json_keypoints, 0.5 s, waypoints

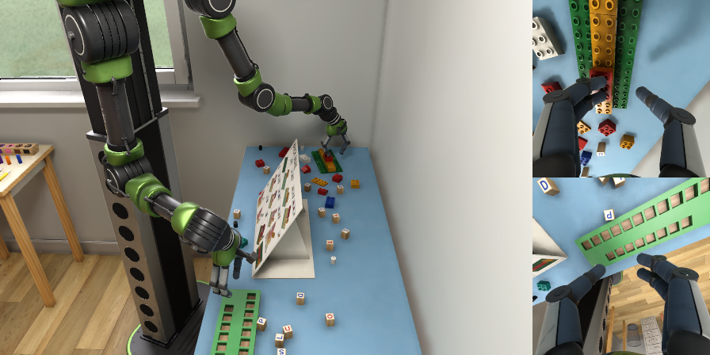R 357 -269 906, 0 1 -100, 0 -100 -1, 43, tips 0 -31 145, 12 30 147, -12 30 147. L 353 673 800, -1 0 -100, 85 53 -1, 40, tips 0 29 146, 12 -28 145, -12 -28 145. Base. Camera 783 -926 1693, -37 77 -53, 91 41 -3
{"right": {"points": [356.4, -269.4, 1026.1, 356.8, -237.1, 906.3, 357.0, -300.4, 905.9], "thumb": [0.0, -30.8, 145.5], "index": [11.5, 29.6, 146.8], "middle": [-11.5, 29.6, 146.7]}, "left": {"points": [354.2, 672.9, 920.1, 378.8, 689.3, 799.9, 327.4, 657.5, 800.3], "thumb": [0.0, 29.4, 145.6], "index": [11.5, -28.3, 145.4], "middle": [-11.5, -28.0, 145.3]}, "base": [0.0, 0.0, 0.000]}

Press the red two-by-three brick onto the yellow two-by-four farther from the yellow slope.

{"right": {"points": [358.5, -265.5, 1026.7, 358.7, -233.1, 906.8, 358.9, -297.4, 906.7], "thumb": [0.0, -31.1, 145.5], "index": [11.5, 30.5, 147.0], "middle": [-11.5, 30.5, 147.0]}, "left": {"points": [352.8, 673.0, 924.7, 378.9, 689.3, 804.7, 326.6, 657.2, 804.7], "thumb": [0.0, 29.0, 145.6], "index": [11.5, -29.1, 147.4], "middle": [-11.5, -28.9, 147.3]}, "base": [0.0, 0.1, 0.000]}
